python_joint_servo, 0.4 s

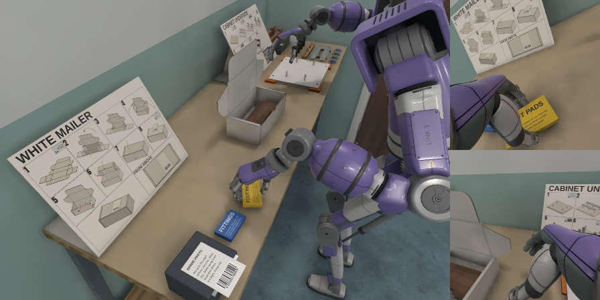R joints 19 71 -1 122 78 -46 41, 448 -243 971, 0 57 -82, 100 -1 0, 73, tips 15 3 124, 21 91 125, 4 91 125, -13 91 122. L joints -11 33 23 132 23 -68 35, 329 376 826, 3 -6 -100, -91 -43 0, 49, tips 15 -12 124, 21 -77 125, 4 -77 125, -13 -77 121. Torso joints 444. Base. Camera 139 931 1455, 34 -70 -63, -90 -43 -1
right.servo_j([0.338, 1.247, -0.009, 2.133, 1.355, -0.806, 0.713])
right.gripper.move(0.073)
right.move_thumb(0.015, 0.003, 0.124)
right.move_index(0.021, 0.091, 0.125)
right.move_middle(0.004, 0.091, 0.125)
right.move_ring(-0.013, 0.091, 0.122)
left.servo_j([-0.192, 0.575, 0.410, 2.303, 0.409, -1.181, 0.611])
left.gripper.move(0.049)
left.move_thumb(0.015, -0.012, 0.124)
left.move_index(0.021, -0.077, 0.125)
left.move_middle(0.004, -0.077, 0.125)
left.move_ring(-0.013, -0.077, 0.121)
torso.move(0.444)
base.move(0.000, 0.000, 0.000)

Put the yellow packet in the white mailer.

right.servo_j([0.343, 1.246, -0.014, 2.131, 1.354, -0.807, 0.712])
left.servo_j([-0.046, 0.689, 0.355, 2.356, 0.495, -1.330, 0.630])
left.gripper.move(0.034)
left.move_thumb(0.016, -0.031, 0.122)
left.move_index(0.021, -0.066, 0.123)
left.move_middle(0.004, -0.072, 0.124)
left.move_ring(-0.012, -0.075, 0.121)
